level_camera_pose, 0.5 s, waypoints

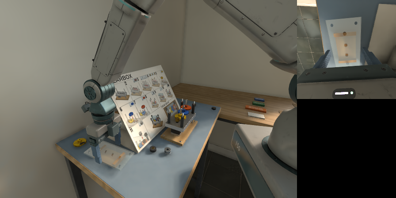R -145 345 387, 0 100 0, 45 0 89, 89. Base. Camera 1231, -1 37 93, 100 1 0
R464586347500600500545500589089 B500500500

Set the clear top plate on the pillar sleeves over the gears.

R464589347500600500545500589049
